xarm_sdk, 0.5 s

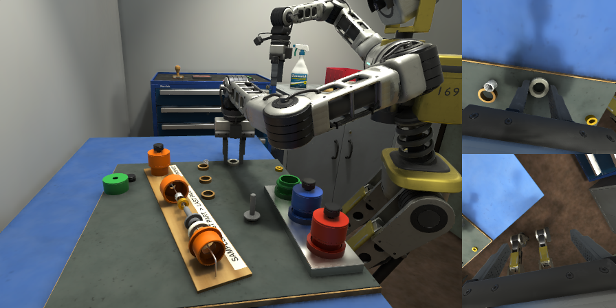R 391 -157 1045, 0 0 -100, 0 -100 0, 110. L 450 163 848, 0 0 -100, -92 -38 0, 34. Base. Camera 218 941 1170, 28 -89 -35, -95 -30 3
right.set_servo_cartesian([391.3, -157.1, 1044.6, -180.0, 0.0, -0.1])
right.set_gripper_position(850)
left.set_servo_cartesian([449.5, 163.3, 848.0, -180.0, 0.1, -67.7])
left.set_gripper_position(266)
base.move(0.0, 0.0, 0.0)

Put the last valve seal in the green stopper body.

left.set_servo_cartesian([441.2, 171.1, 861.7, -180.0, 0.1, -67.9])
left.set_gripper_position(238)
